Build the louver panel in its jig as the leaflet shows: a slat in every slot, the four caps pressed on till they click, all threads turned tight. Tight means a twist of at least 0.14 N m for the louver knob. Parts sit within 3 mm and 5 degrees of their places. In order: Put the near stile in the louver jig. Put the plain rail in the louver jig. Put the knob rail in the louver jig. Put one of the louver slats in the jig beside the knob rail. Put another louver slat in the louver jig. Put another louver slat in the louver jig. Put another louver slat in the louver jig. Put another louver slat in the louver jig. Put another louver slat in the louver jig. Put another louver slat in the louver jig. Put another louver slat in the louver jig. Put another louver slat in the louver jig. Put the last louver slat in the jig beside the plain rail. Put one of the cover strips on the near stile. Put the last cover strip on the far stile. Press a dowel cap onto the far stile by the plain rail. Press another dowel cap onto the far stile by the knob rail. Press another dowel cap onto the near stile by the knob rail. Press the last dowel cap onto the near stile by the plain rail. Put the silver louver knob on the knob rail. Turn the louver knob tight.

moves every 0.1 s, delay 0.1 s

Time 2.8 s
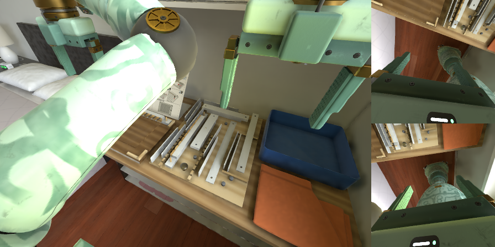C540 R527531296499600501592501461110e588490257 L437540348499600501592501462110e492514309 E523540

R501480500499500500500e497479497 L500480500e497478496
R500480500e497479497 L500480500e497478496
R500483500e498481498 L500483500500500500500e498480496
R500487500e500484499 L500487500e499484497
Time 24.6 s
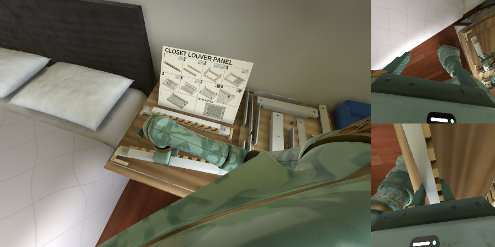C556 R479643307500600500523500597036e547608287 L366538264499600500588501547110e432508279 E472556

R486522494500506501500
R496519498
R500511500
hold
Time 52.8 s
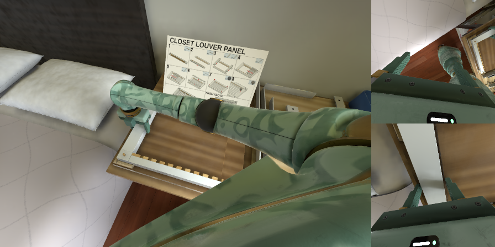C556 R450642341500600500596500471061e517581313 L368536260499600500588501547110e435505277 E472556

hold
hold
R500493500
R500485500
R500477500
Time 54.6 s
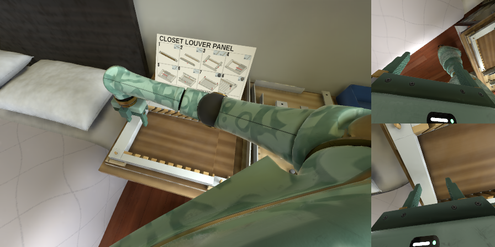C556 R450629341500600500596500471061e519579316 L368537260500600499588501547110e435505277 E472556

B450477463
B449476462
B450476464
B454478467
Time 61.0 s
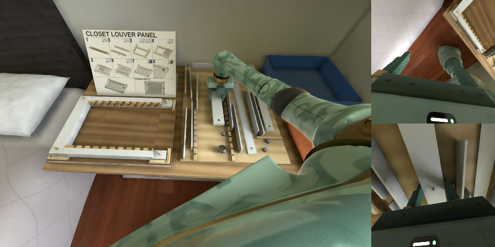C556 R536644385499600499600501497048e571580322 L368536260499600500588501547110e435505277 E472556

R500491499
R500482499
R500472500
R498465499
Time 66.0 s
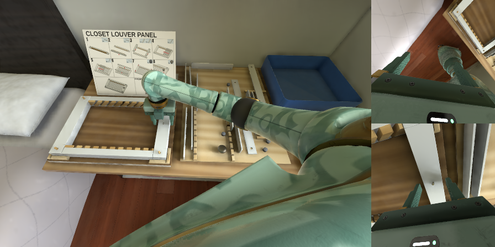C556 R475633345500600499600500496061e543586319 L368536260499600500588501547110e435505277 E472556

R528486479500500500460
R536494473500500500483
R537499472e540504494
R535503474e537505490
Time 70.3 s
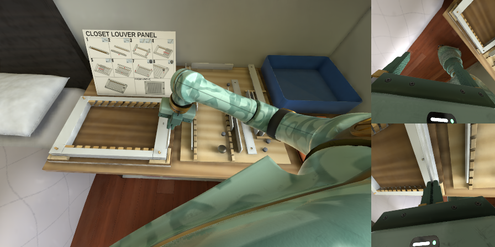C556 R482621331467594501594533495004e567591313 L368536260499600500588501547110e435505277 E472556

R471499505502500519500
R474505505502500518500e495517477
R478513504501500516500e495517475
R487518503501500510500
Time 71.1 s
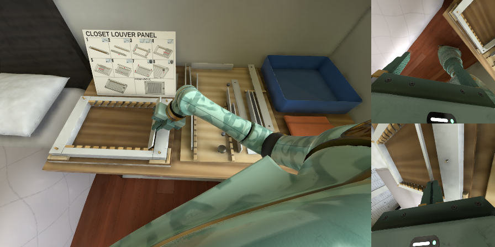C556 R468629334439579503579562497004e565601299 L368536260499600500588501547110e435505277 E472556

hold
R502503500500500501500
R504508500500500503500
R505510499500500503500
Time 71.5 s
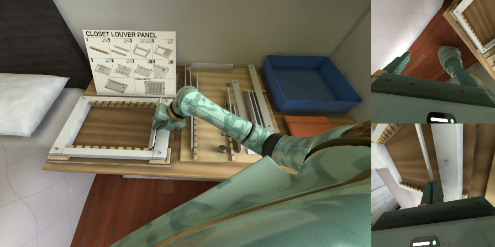C556 R468630334438578503578562497004e565602299 L368536260499600500588501547110e435505277 E472556

R503510499500500502500
R499508499
R496506499
R496505500
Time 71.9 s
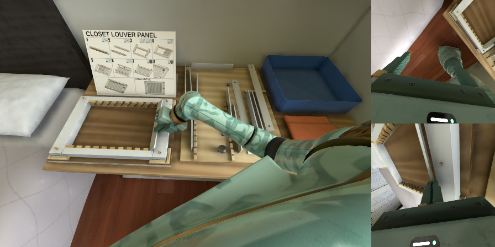C556 R468634334435576503576565496004e567603296 L368536260499600500588501547110e435505277 E472556

R497505500500500499510
R499503500500500500508
hold
R500501499
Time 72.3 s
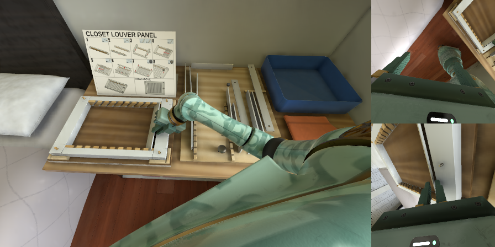C556 R467635334435576502576565496011e565603296 L368536260499600500588501547110e435505277 E472556

hold
hold
R505495499
R510489499500500499500
R515482500500500497500
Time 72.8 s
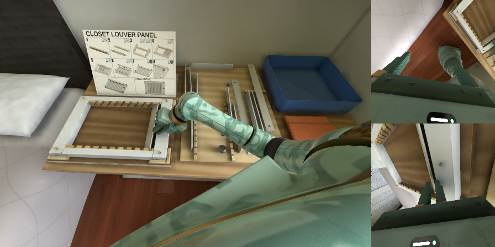C556 R469633334435576503576565496012e566603296 L368536260499600500588501547110e435505277 E472556

R518480501500500493503
R523488503499500488500
R526497503499499485500
R528501504499499483500
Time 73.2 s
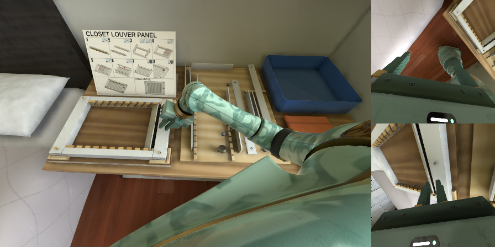C556 R478628335446584502584554496015e571599301 L368536260499600500588501547110e435505277 E472556

R529501504499500483500
R529501504499500483500
R529501504499499482500
R529501505499499482500
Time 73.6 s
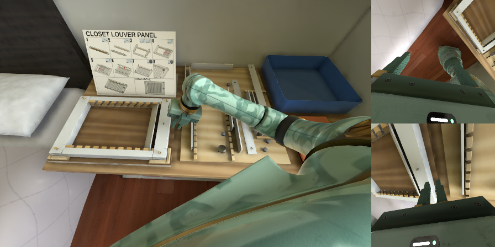C556 R490628336468595501595532496015e573593308 L368536260499600500588501547110e435505277 E472556

R529501505499500482500
R528502504499500483500e500490512
R525505503499499485500
R517510502500499490500
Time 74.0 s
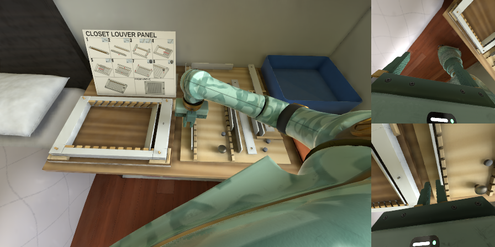C556 R502629338493600500600507497015e574587315 L368536260499600500588501547110e435505277 E472556

R509513501500500495500
R504509500
R501503500500500499500
hold
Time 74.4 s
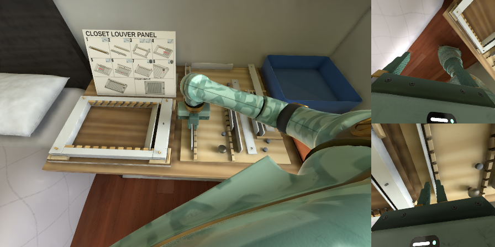C556 R506633339500600500600500497015e574587315 L368536260499600500588501547110e435505277 E472556

hold
R499503499
R499508500
R500511500
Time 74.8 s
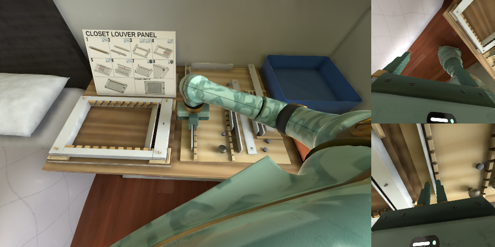C556 R505635339500600500600500497015e574587315 L368536260499600500588501547110e435505277 E472556

R500512500
R500511500
R500509499
hold
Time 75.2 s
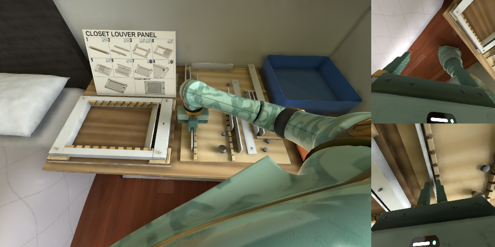C556 R505640339500600500600500497015e573590313 L368536260499600500588501547110e435505277 E472556

hold
hold
R500500500500500500485
hold
hold
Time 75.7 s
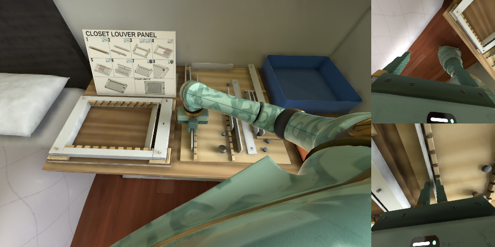C556 R505640339500600500600500497005e573590312 L368536260499600500588501547110e435505277 E472556

hold
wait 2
R500491500
R500481500
R500469500
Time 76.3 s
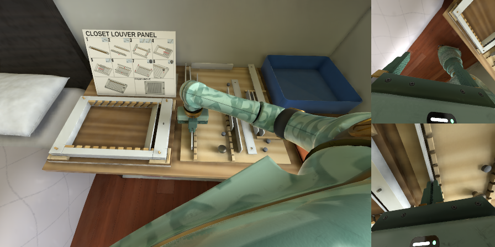C556 R505639339500600500600500497004e573589313 L368536260499600500588501547110e435505277 E472556

R498463499500500501500
R486466498500500507500e497492508
R473475497500501513500e493503499
R465487496500501517500e491512491
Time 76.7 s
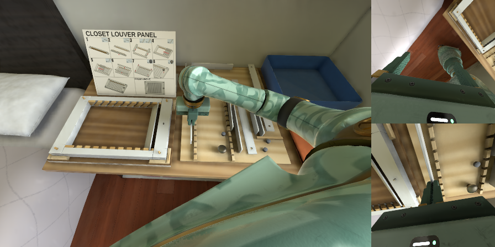C556 R503625339495600500600505497004e574584318 L368536260499600500588501547110e435505277 E472556

R463495496500500519500e491518485
R463498496501500520500e491521481
R463498496502500520500e491520480
R464498496502501519500e490519479
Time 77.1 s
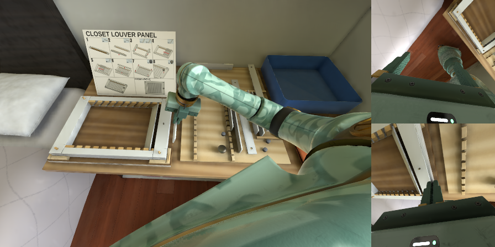C556 R487622337469595500595531496004e569591312 L368536260499600500588501547110e435505277 E472556

R464498496501501519500e489519479
R463497496501500520500e488518478
R464499496501500520500
R469508496501501517500
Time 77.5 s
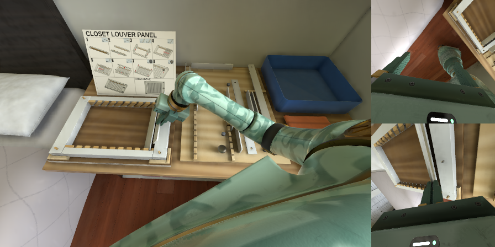C556 R471621335444583501583556496004e564599304 L368536260499600500588501547110e435505277 E472556

R476517497501501514500
R485521498501501509500
R495520499
R499512499
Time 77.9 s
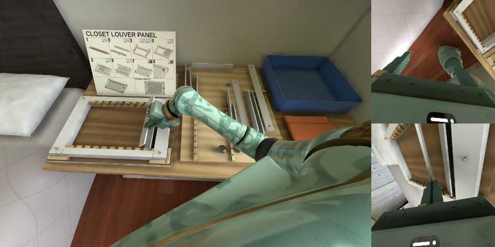C556 R460627334428570502570572496004e560604295 L368536260499600500588501547110e435505277 E472556

hold
hold
hold
R503503499500500501500
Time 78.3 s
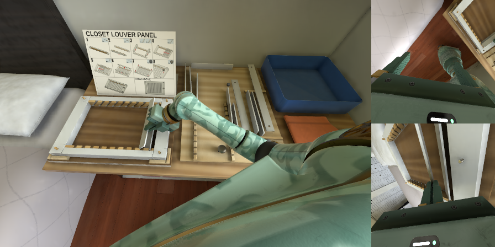C556 R460630334428569503569572496004e560605294 L368536260499600500588501547110e435505277 E472556

R505507500501500502500
R505509500501500503500
R503509500500500503500
R499507499
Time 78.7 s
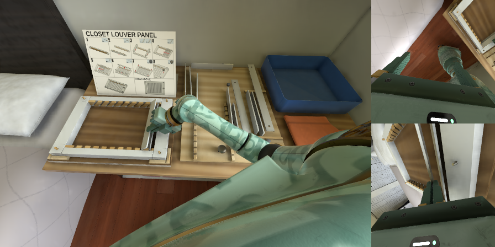C556 R461633334426567503567574496004e562605292 L368536260499600500588501547110e435505277 E472556

R496505500
R493507500
R491508500
R492508500
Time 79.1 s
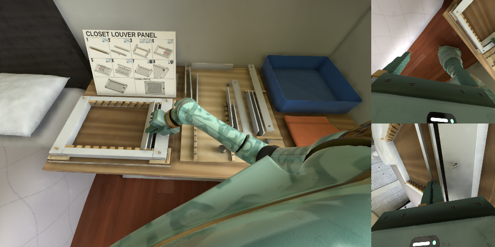C556 R459636334425566503566575496004e561606291 L368536260499600500588501547110e435505277 E472556

R493506500500500499510
R496504500500500499508
hold
hold
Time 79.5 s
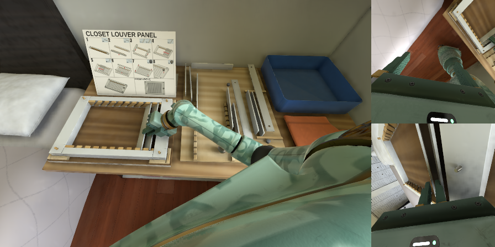C556 R456638334425567503566575496012e557606291 L368536260499600500588501547110e435505277 E472556

hold
hold
R507493499
R513485499
R519475499500500499500
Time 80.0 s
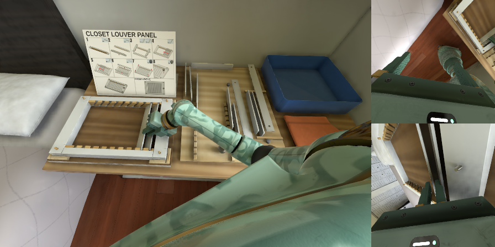C556 R458637334426567503567575496012e559606291 L368536260499600500588501547110e435505277 E472556

R524470500500500496500
R537479500499499491500e526490511
R550492500499499487503e533487510
R557500500499500485500e538484509
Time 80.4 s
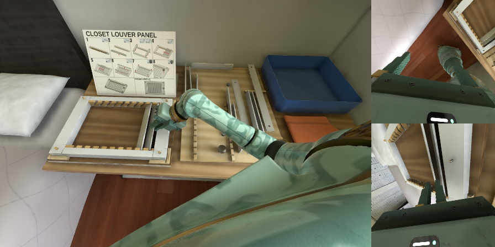C556 R469627334430572503571570496012e568603295 L368536260499600500588501547110e435505277 E472556

R558502500499500485500e539481509
R558503500499499484500e539478509
R559502501499499484500e537475508
R559502501499500484500
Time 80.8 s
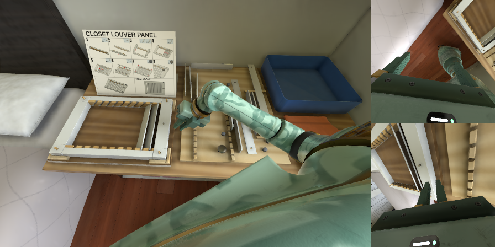C556 R494627334448585502585552496015e585595298 L368536260499600500588501547110e435505277 E472556

R559502500499500484500
R560502500499499484500
R560501500499499484500e531468501
R559501500499500484500e529467500
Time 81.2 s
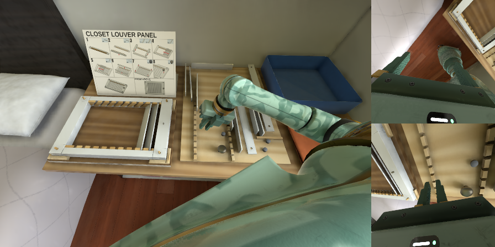C556 R519628335468595502595532496015e601583300 L368536260499600500588501547110e435505277 E472556

R559501500499500484500e527464500
R557503501499500485500e522466499
R551506500499500486500e518471498
R535510500499500490500e509485498
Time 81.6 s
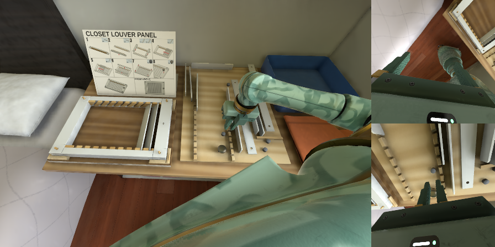C556 R544629335490600501599510496015e612568299 L368536260499600500588501547110e435505277 E472556

R519513500499500494500e503498497
R509510500e500503497
hold
hold
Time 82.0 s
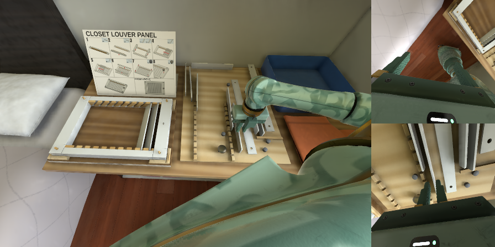C556 R554634335500600499600500496015e615565298 L368536260499600500588501547110e435505277 E472556

hold
R500503500
R501508501
R501512501500500501500
R500513500
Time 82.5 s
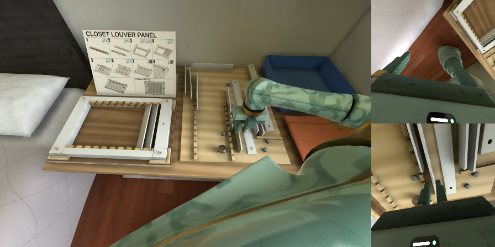C556 R555636335500600499600500496015e614566297 L368536260499600500588501547110e435505277 E472556

R500512499
R500508500
R500504500
hold
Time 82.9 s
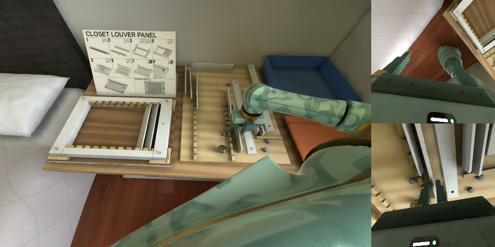C556 R555641335499600499600501496015e613569296 L368536260499600500588501547110e435505277 E472556

hold
R500499500500500500485
hold
hold
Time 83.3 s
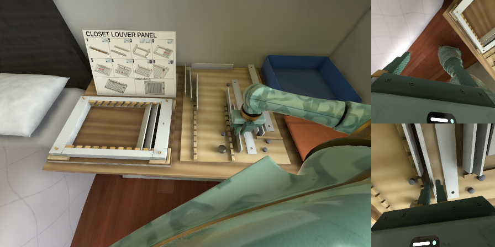C556 R554641336499600499600501496013e613570296 L368536260499600500588501547110e435505277 E472556

hold
R500500499
hold
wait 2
R500492500
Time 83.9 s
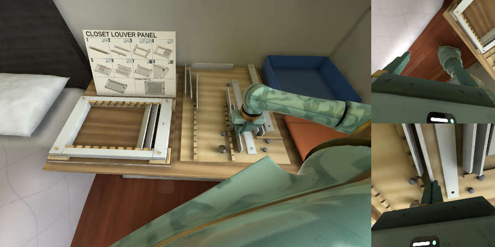C556 R554641335499600499600501496004e613570296 L368536260499600500588501547110e435505277 E472556

R500482500
R500471500
R497464499500500501500
R481466499500501504500e499491509
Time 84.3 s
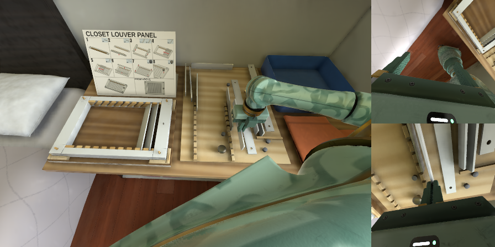C556 R554632335499600500600501496004e615564298 L368536260499600500588501547110e435505277 E472556

R464474500500501508500
R451485500500500511500
R445494500500500512500
R443498499501500513500e470539506
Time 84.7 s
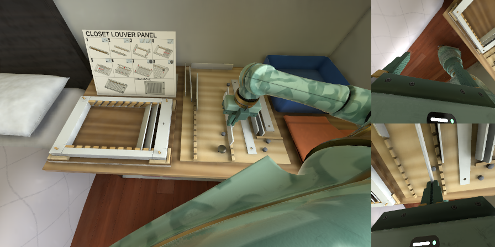C556 R538622335487599500599513495004e611566302 L368536260499600500588501547110e435505277 E472556

R443499499501500514500e468537503
R443499499501500514500e466533502
R443499500501500513500e464531502
R443499499501500513500e463529500
